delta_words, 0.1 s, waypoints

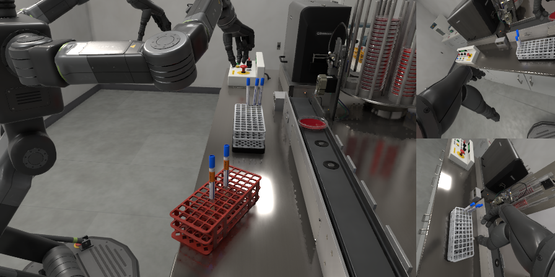R 94 224 991, 15 99 -3, 59 -7 80, 28, tips 15 25 124, 24 68 125, 6 68 125, -10 40 66, -21 39 59. L -185 175 1135, 0 100 0, -79 0 -62, 96, tips 15 12 123, 21 -106 124, 4 -106 125, -13 -107 122, -28 -104 102. Camera 506, 0 45 89, 100 0 0

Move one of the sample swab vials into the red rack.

R right 48 down 20 away 61 ccw 4 tipright 3 open 1t500499500i500501500m500500500r500500501l500500500 L right 0 tipaway 0
